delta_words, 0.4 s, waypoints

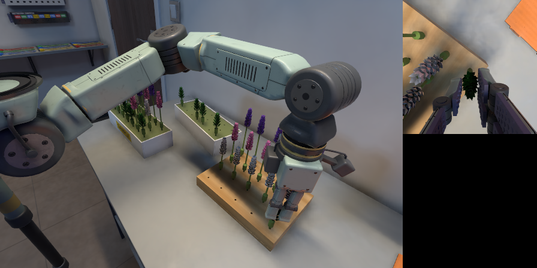R 162 346 254, 0 100 0, -20 0 -98, 20. Base. Camera 461, 1 56 83, 100 -2 0

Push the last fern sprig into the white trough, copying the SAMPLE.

R left 6 up 55 away 5 tipaway 0 close 4
